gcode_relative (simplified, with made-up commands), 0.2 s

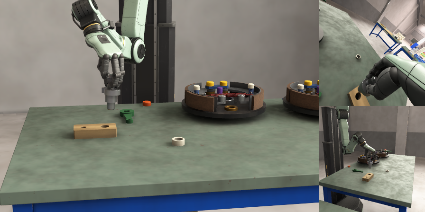R 513 -62 998, 0 -1 -100, 74 67 0, 17, tips 19 38 148, 30 74 150, 8 74 149, -13 52 68. Base. Camera 2111 190 1349, -96 -6 -26, -6 100 0

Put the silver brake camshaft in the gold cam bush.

G91 G1 X-18.6 Y38.1 Z10.5 A0.0 B0.0 C0.0 S2.3
